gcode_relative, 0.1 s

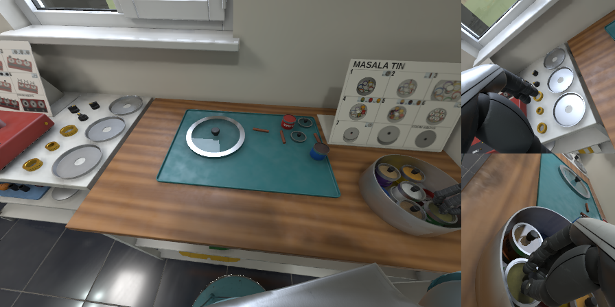R 216 -598 73, 0 3 -100, 60 80 2, 6, tips 15 36 124, 25 56 125, 6 57 125. L 387 415 398, 0 0 -100, -100 0 0, 96, tips 15 12 123, 21 -106 124, 4 -106 125. Base. Head -11 50. Camera 169 -15 494, 62 -13 -77, -20 -98 0

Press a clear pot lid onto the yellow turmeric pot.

T1 G91 G1 X-0.3 Y0.2 Z-0.7 A0.0 B0.0 C0.0 S0.0
T1 M100 (middle) 0.2 -1.4 -1.0
